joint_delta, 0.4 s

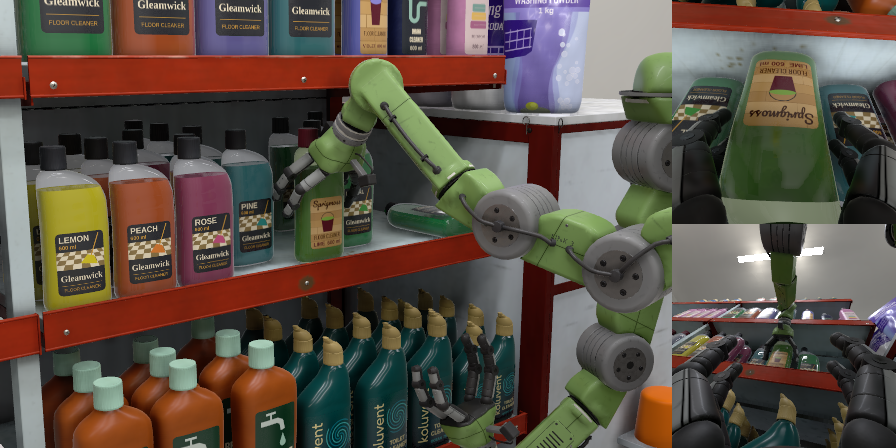R joints -20 7 -5 48 -56 151 -33, 409 -103 1008, 30 0 95, -65 -73 21, 104, tips 18 -60 147, 18 60 147, -18 60 147, -18 -60 147. L joints -34 49 42 42 148 116 45, 646 -218 1244, 45 -44 -78, 69 72 -1, 113, tips 18 63 146, 18 -67 146, -18 -65 146, -18 63 146. Torso joints 743. Camera 448 1215 1482, 11 -98 -19, -99 -11 0

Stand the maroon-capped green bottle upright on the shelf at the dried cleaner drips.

R500499501501501499500501t500500500i500500500m500500500r500500500 L503462540522482537480489t500496500i500507500m500506501r500496501
